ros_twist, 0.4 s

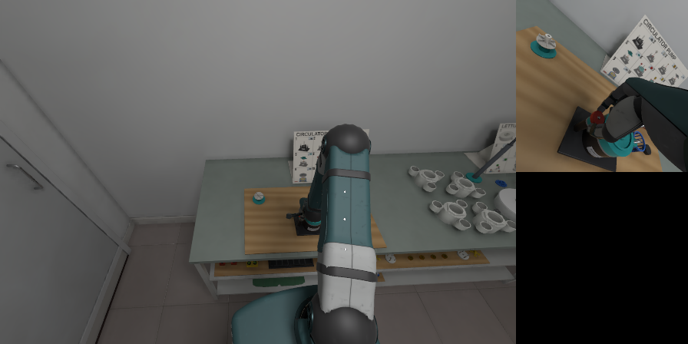R 514 -140 869, 0 0 -100, 95 -32 0, 15, tips 16 26 124, 16 67 126, 6 43 71. Camera 19 158 1739, 67 -12 -73, -18 -98 0

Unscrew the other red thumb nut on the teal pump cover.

twist: {linear: {x: 0.000, y: 0.000, z: 0.000}, angular: {x: 0.00, y: 0.00, z: 0.00}}
gripper: {position: 0.000}
thumb: {thumb_x: -0.009, thumb_y: 0.029, thumb_z: -0.007}
index: {index_x: 0.006, index_y: -0.031, index_z: -0.010}
middle: {middle_x: 0.000, middle_y: 0.000, middle_z: 0.000}
